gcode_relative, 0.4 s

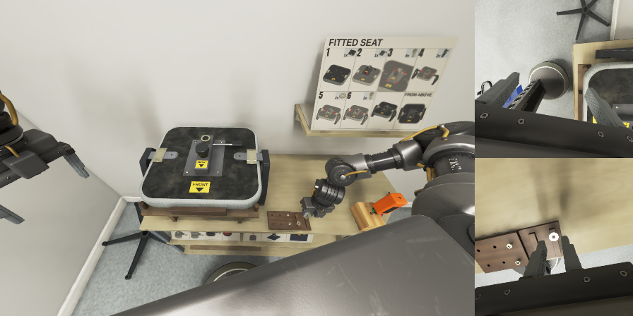R 296 -393 55, 0 0 -100, -28 -96 0, 26. L 378 314 452, -11 12 -99, 81 -56 -16, 110. Base. Head -15 50. Camera 124 -20 753, 62 -17 -77, -26 -97 0

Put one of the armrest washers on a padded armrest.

T1 G91 G1 X0.1 Y-0.2 Z-21.9 A0.4 B-0.1 C0.0 S25.6
